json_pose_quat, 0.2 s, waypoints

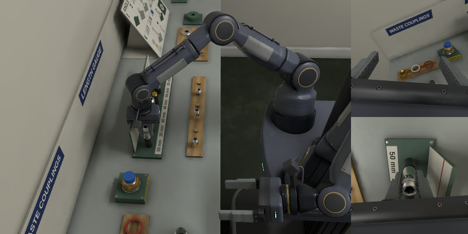R 591 -37 88, 0 0 -100, 100 8 0, 24. L 322 343 321, 98 -7 -21, -15 -89 -43, 110. Base. Camera 373 743 1047, 9 -66 -74, -100 -8 -5
{"right": {"position": [0.591, -0.037, 0.088], "rotation": [0.000, 0.678, 0.735, -0.001], "gripper": 0.024}, "left": {"position": [0.322, 0.343, 0.321], "rotation": [0.120, -0.751, 0.200, -0.618], "gripper": 0.110}, "base": [0.000, 0.000, 0.000]}

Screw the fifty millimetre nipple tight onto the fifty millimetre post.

{"right": {"position": [0.591, -0.036, 0.088], "rotation": [0.000, 0.811, 0.584, -0.002], "gripper": 0.037}, "left": {"rotation": [0.120, -0.750, 0.200, -0.619]}}
